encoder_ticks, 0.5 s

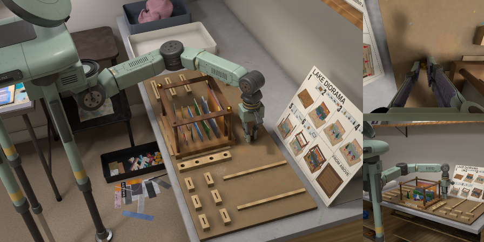R joints -7 97 92 75 83 90 30, 752 -312 37, 0 0 -100, -99 15 0, 16. Torso joints 618. Base. Camera 117 -1370 1126, 25 73 -63, 92 -39 -9
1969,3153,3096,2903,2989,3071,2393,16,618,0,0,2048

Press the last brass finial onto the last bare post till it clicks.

1969,3169,3084,2901,2977,3087,2394,0,618,0,0,2048
